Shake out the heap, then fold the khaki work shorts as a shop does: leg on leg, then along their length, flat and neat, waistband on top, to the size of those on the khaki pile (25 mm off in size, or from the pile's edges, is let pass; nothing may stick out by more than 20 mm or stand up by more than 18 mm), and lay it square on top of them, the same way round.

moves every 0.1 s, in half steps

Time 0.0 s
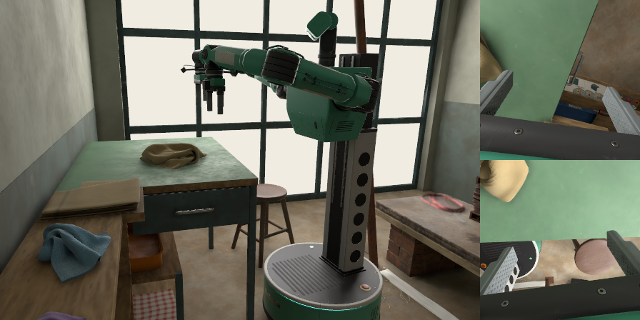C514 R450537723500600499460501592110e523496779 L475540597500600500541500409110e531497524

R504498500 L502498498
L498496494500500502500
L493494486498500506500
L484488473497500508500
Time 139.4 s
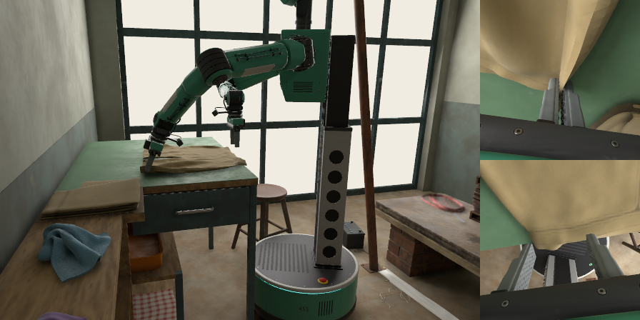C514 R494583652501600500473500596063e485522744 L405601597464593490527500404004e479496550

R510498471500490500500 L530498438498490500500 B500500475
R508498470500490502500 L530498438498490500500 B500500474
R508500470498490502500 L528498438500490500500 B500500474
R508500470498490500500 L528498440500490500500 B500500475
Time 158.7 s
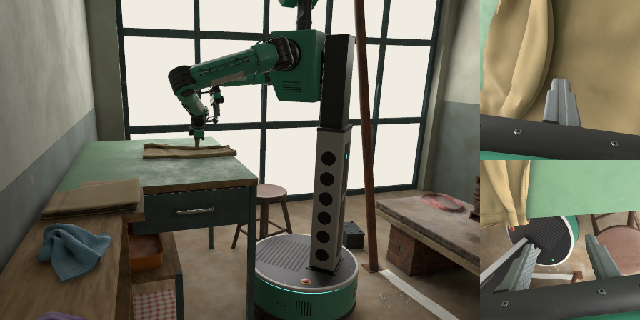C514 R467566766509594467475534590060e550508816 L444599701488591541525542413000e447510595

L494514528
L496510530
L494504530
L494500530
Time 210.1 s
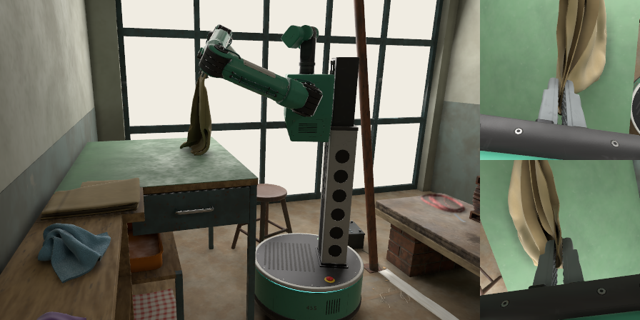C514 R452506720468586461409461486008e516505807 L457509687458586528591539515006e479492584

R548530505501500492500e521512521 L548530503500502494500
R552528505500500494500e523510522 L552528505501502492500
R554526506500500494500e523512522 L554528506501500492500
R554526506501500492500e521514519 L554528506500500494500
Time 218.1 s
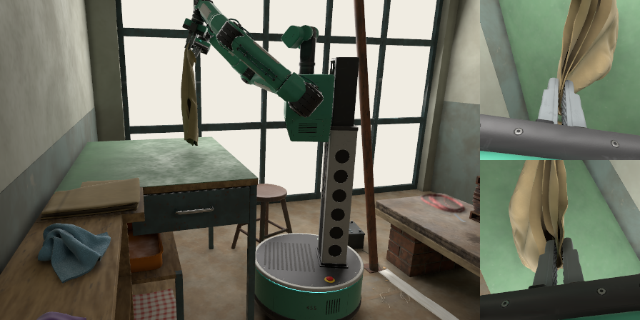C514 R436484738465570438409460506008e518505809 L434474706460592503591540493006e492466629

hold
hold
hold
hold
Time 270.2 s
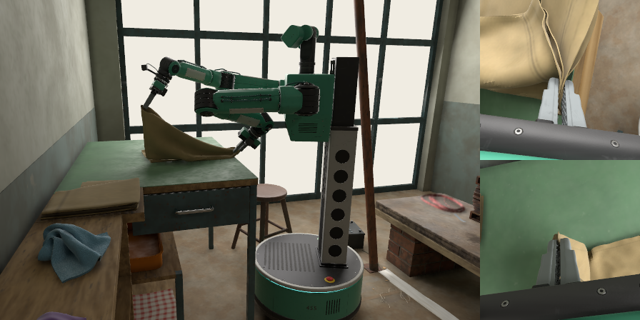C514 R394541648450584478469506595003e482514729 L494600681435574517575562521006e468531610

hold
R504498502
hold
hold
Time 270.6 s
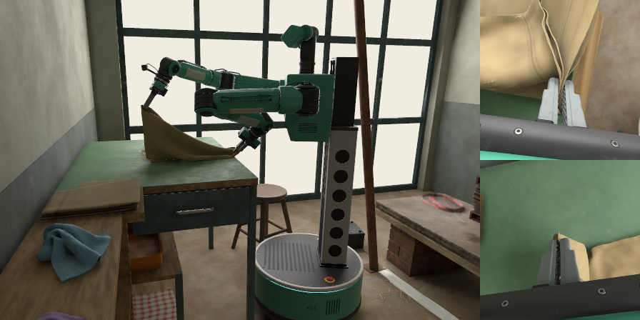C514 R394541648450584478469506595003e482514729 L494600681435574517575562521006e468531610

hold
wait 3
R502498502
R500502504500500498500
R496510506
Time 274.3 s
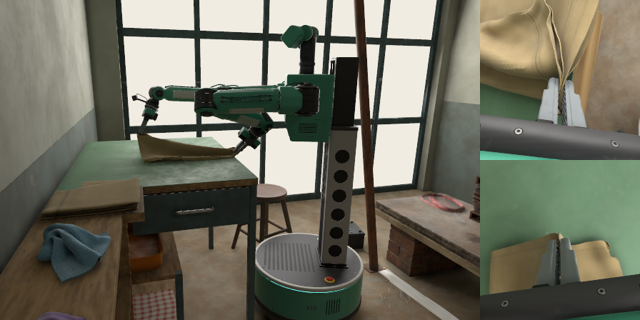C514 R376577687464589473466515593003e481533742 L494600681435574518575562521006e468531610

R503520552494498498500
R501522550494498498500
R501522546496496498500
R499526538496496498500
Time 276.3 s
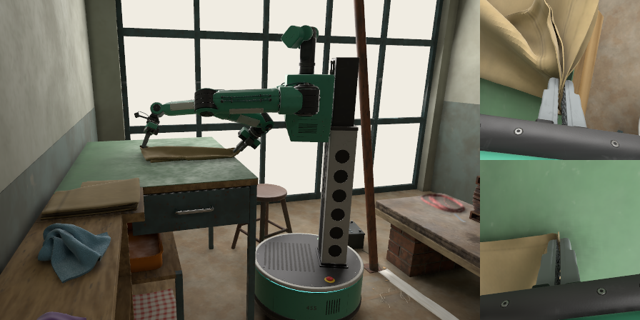C514 R373599706472585456461531587003e482544741 L494600681435574517575562521006e468531610

hold
hold
R508494499502500500500 L502500500500500500518
R510490499 L504500500
R512482497504502500500
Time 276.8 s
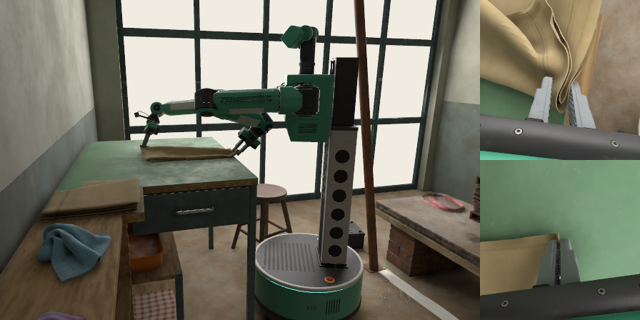C514 R374598706472586457461530587003e482544742 L495601681435574517576562521024e468531610

R516478497504502500500 L506500500500498498500
R520474493 L512500501
R521472491502502500500 L518498501500500500500
R521470491504502500500 L526498504e500490528
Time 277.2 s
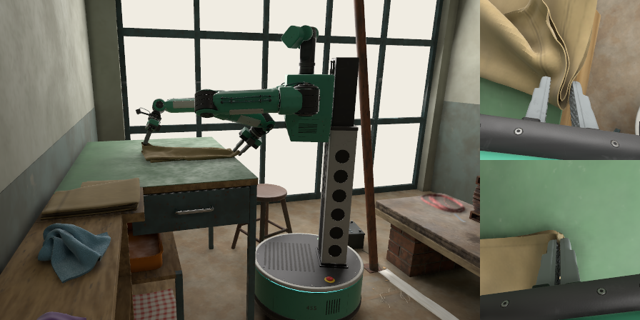C514 R376594705471587460462528588003e483544751 L496601681435574517576561521024e468532612

R519468491 L534496504e501470548
R519466491502500500500e497482512 L536496506e504462556
R518468493504502498500 L536496506e504464554
R516470493 L530494504e507468547
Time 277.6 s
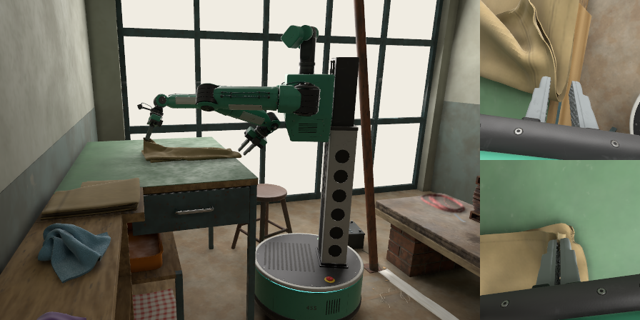C514 R380587703470588463463525589003e484541756 L503600682435574517576562521024e469526624

R514478493504502500500 L522494501500500500512e504476528
R510482495 L512488505500496500500e505474522
R508488497504500500500 L505482508500492498500e505468516
R504492498 L499472514502492498500e507454513
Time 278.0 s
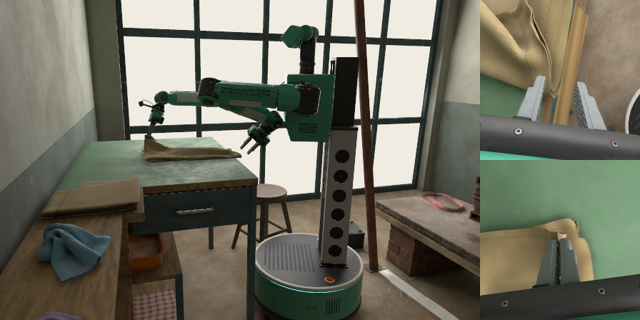C514 R382584703470589466464523590003e484539759 L506598684435574515575561524036e470520631

L495468520502492500500e505460508
L492464526502492500500
L490466529502490500500
L488472529502490500500
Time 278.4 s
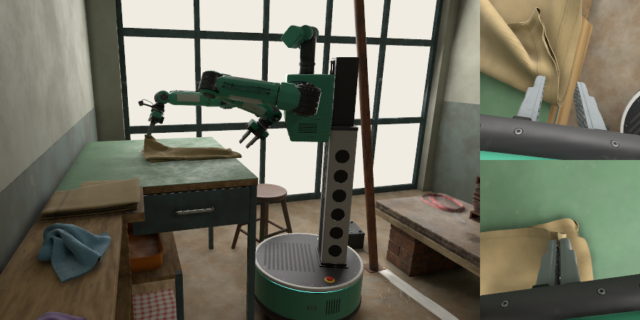C514 R381583702470589466464522590003e484539758 L504591689434574512574561529036e472514633

L488482529500492500500
L486490527500490498500
L482498525502488498500
L474502526502488500500
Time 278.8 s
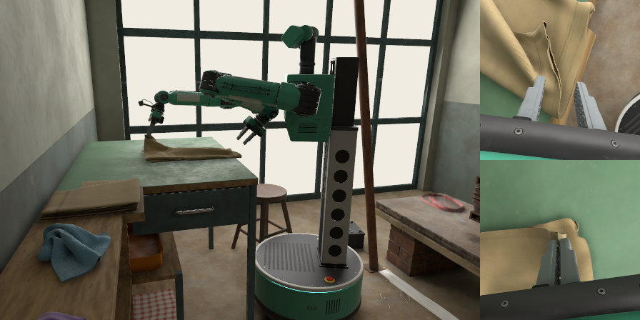C514 R382583702470589466464522590003e484539758 L501589695434575508572560535036e472514635

L468504528502488500500
L464504528502488500500
L462504528502488500500
L462504526502486498500
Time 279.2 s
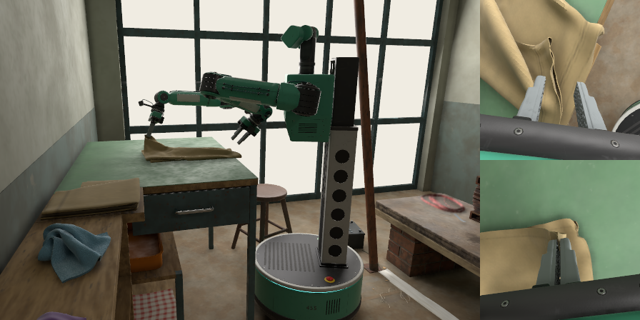C514 R381584702470589466464522590003e484539758 L493590701434575502569559542036e472516636

L464504524502486498500
L467504520502488500500
L473504516502488500500
L481504511502488500500
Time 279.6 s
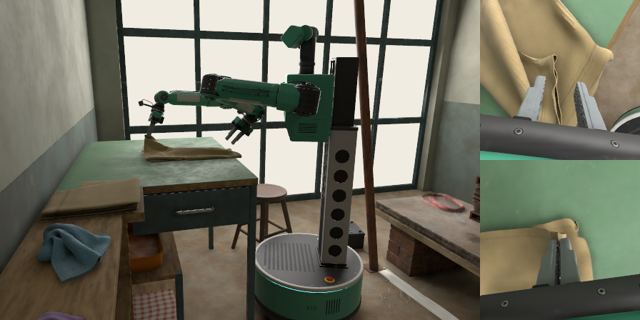C514 R381584703470589466464522590003e484539758 L485591706435576497565558550036e472517637

L489502507502488500500
L496498502
hold
hold
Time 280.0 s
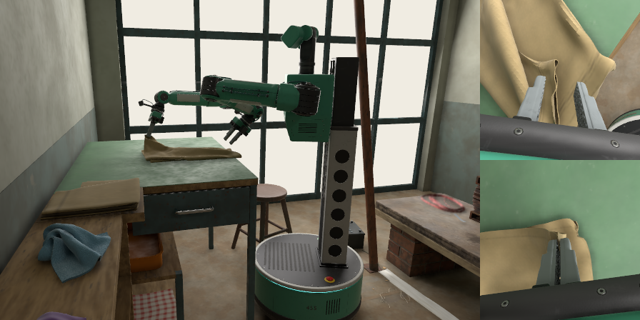C514 R381583703470589466464522590003e484539758 L484592707435576494562558553036e472519638

hold
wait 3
R504498496
hold
hold
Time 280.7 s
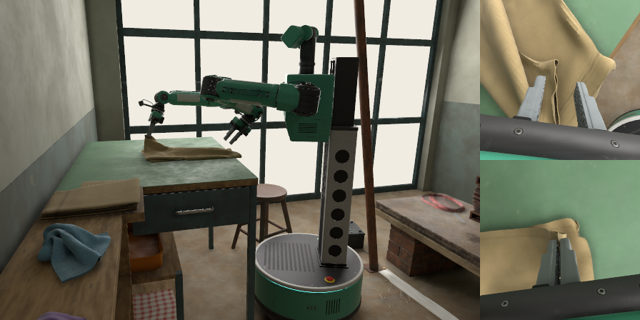C514 R382584702470589466464522590003e484539758 L484592707435576494562558553036e472518638

R502496498
hold
L500500500500498500500
L498502500498494500500
L496508498496492500500
L492512497496490500500
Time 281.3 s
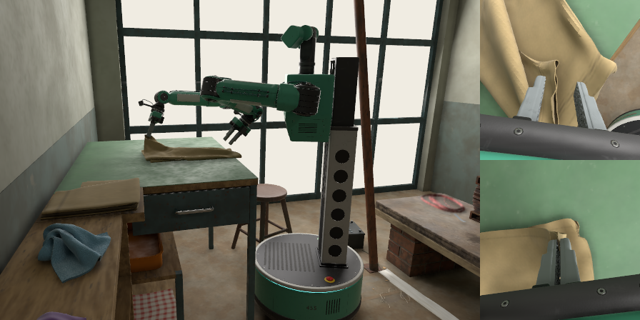C514 R382583702470589466464522590003e484539758 L483592707435576491560558555036e472519639

L488516497498490502500
L486518497498492502500
L486518497498492502500
L484516497496492500500
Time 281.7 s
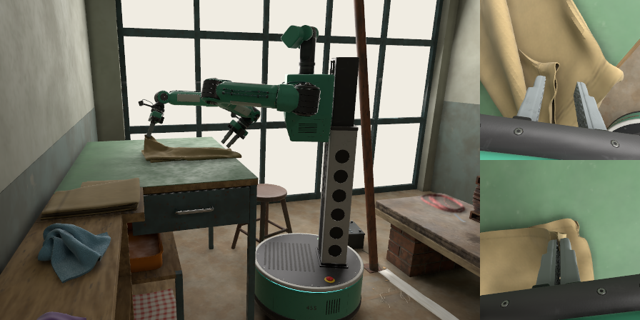C514 R382583702470589466464522590003e484539758 L480596707436575485556560557036e473522640

L484514497496492500500
L486512495498490502500
L489508491498492502490
L489504489
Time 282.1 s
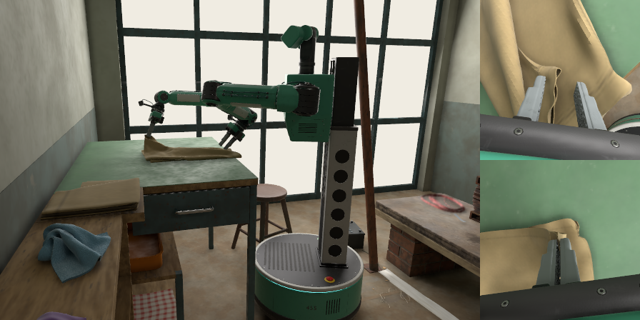C514 R382583702470589466464522590003e484539758 L477599706436574479552562559035e473524641

L489502487
L489500483
L489500483
L491500483
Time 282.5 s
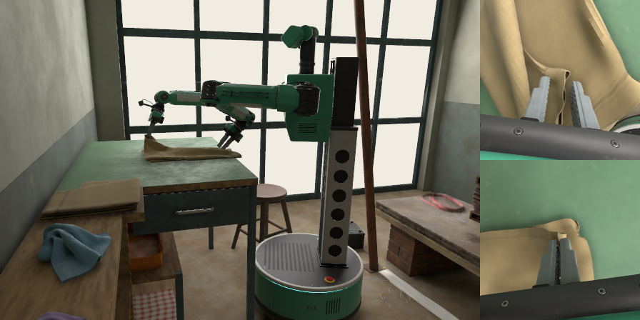C514 R382583702470589466464522590003e484539758 L474600703436574479552562559026e472524638

L493500484
L497500488
L499502492500500500487
L500502498
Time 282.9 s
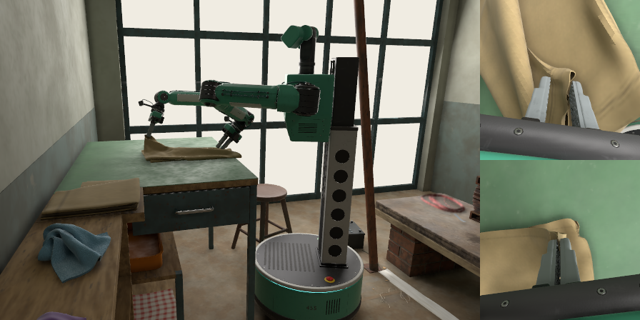C514 R382583702470589466464522590003e484539758 L473600701436574479552562559014e471524636

L502502500
L504502502
L504502502500500500487
L504502502
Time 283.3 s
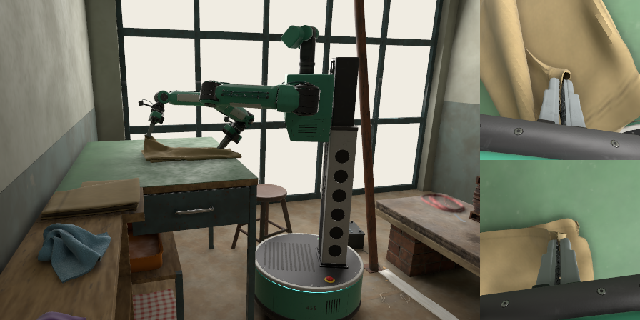C514 R382583702470589466464522590003e484539758 L473601701437574478552562559002e471524636

L506502500
L506502500
L504500502
Le502498504
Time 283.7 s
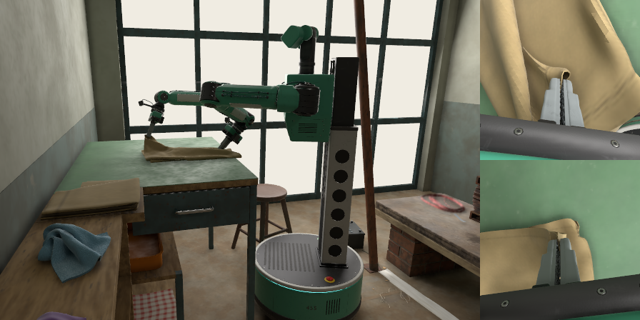C514 R382583702470589466464522590003e484539758 L473602702437574478552562559002e472525637

hold
hold
hold
hold
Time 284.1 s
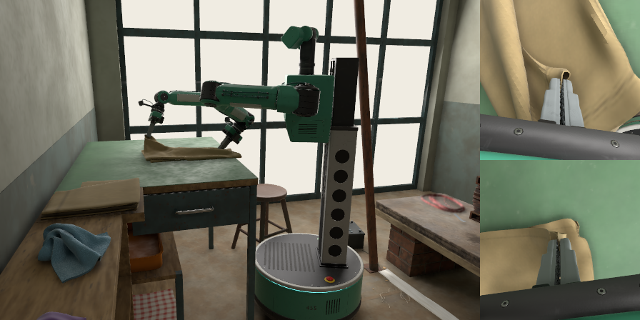C514 R382583702470589466464522590003e484540758 L473602702437574478552562559002e472524637

R500498498500502502500 L506494500500506502500
R500496496 L508486503498512504500
R498492494500500504500 L512478505498516504500
R497490492 L514472507498516504500
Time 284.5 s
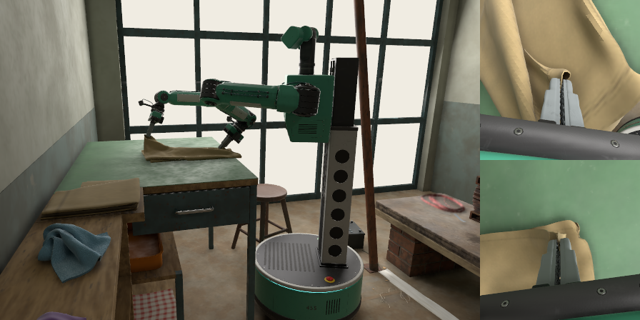C514 R381583702469589466464522591003e484540758 L475600703434573482555563554002e472522638

R495490490500500504500 L517466509498516504500
R495490490 L519466509498516504500
R492490493500502504500 L520468507498516504500
R492492493 L520472507498516504500
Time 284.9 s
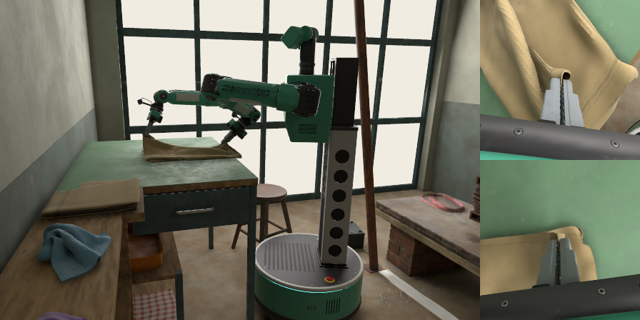C514 R379581700467588466464521591003e483539756 L478593705430571489559566547002e473516639

R494494494 L519478509498514504500
R496496494500500502500 L519482511498512504500
R494496496 L519484511498512504500
R494498496 L519486511498512506500
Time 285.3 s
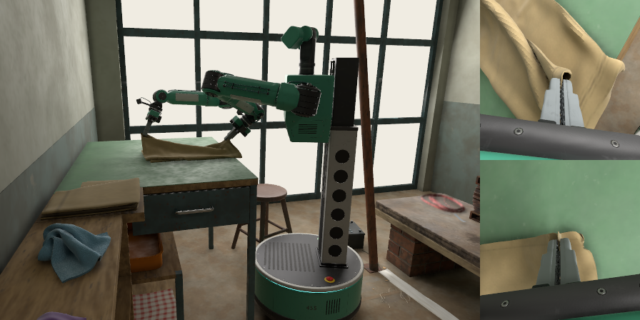C514 R377581699465587466464521591003e483539754 L482589707427569495562568540002e474513641

R494496496 L521486511498512506500
R496496496 L521486513498512504500
R496496496 L519488513498512504500
R496498496 L519490511498510504500
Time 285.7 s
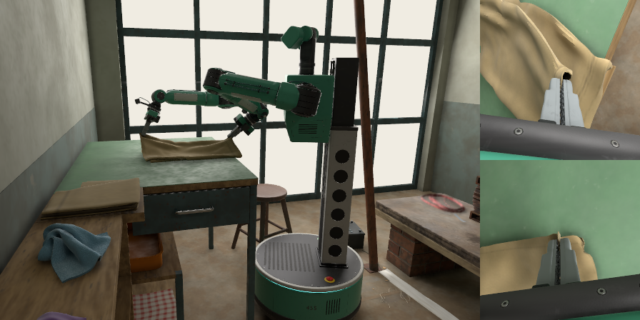C514 R376581699466587466464521591003e482538751 L486587710425566500562571533002e476511645

R496496496 L517490509498510504500
R498496498 L515490509498512504500
R500496498 L509492509498512504500
R500498498 L508494507498512504500
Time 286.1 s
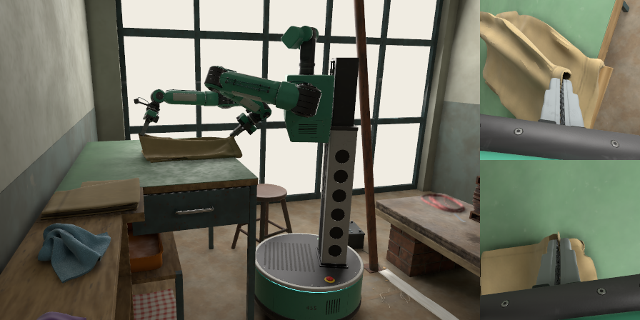C514 R375581698466587466464521591003e482537749 L488585713423564506563573526002e477509647

hold
hold
hold
hold
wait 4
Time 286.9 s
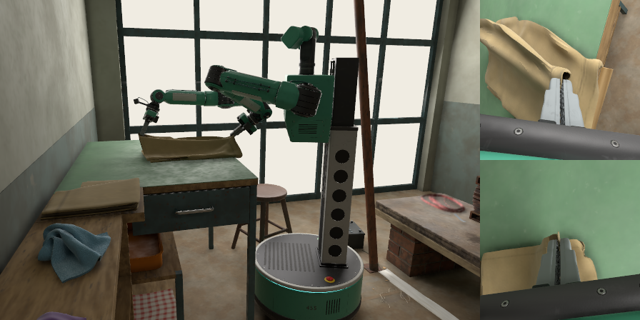C514 R374581698466587466464521591003e482537748 L489585713423563507563574524002e477508647

R502502500498500500500 L502502500500502502500
R502506504496498502500 L500506500498502502500
R501514510496498502500 L498514502498502502500
R501518516 L498518504498502502500
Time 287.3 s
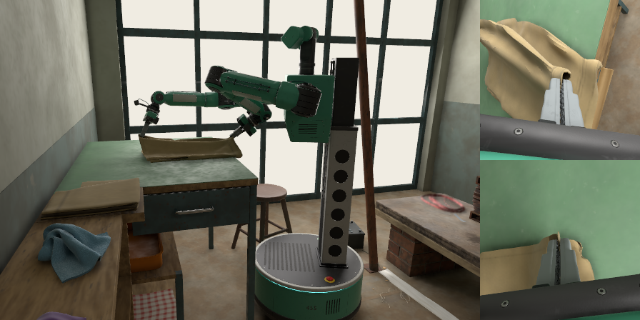C514 R374584700466586463463523590003e482539749 L488587713422562508562575522002e478509648

R501524516496498500500 L498522506498502504500
R501526516 L498524504498502504500
R501526516496498502500 L498522504498502502500
R501522512496498502500 L498520502496502502500
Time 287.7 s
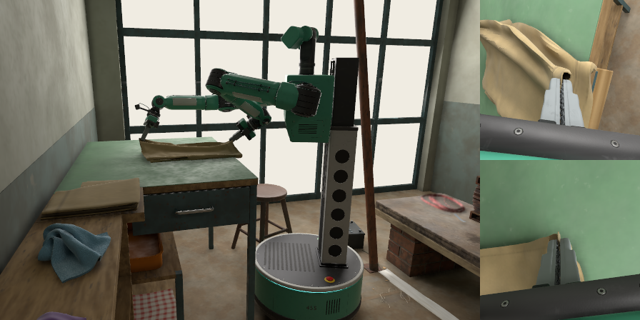C514 R373589703466585460462526589003e483542750 L487592715421561508561577520002e478512651

R501522510 L500518502
R503520508498498500500 L502518502
R504520506498498500500 L502518500498500502500
R504520506498498500500 L500516500
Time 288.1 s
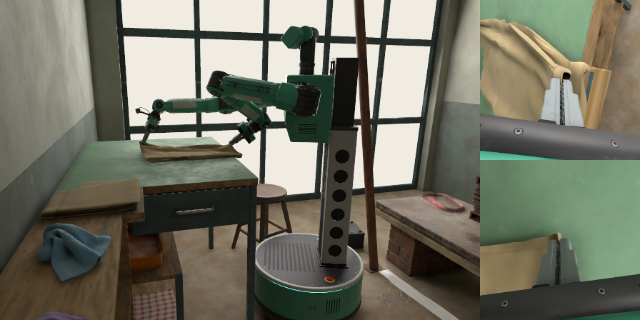C514 R373594706467585458461528588003e483545750 L487597715420560507560578518002e479514653

R504520504496498500500 L500514500498500502500
R504518502 L500512500498502502500
R504512500498498498500 L502508498498502502500
R504504500498498498500 L502504498498500502500
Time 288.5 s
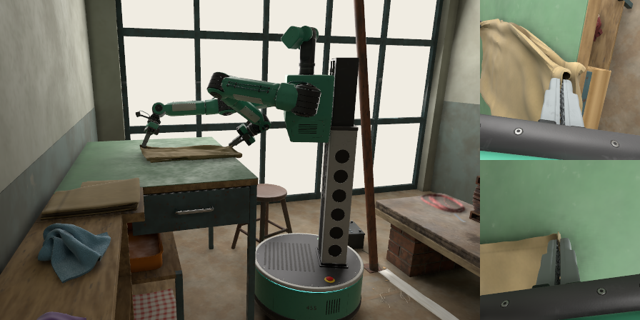C514 R373598706468584456459530586003e483547747 L487599716420559506559579517002e479516655

R504500498 L502502498
hold
hold
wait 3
R508496499 L500498496
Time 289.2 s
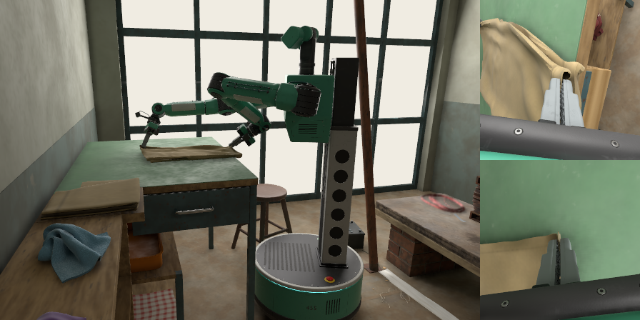C514 R373599706468584455459531586003e483546746 L487600716420559506559579517002e480516655

Re502492500
hold
R504494500
hold
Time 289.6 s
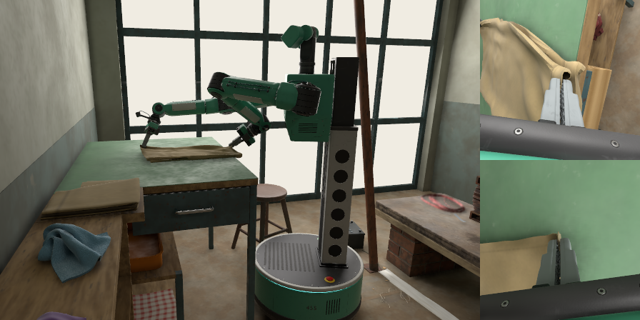C514 R373598706468584455459531586003e483546747 L487600715420559506559579517002e479516655

hold
R504500502500500500521 L502498500500500500516
R502500504
R501500508
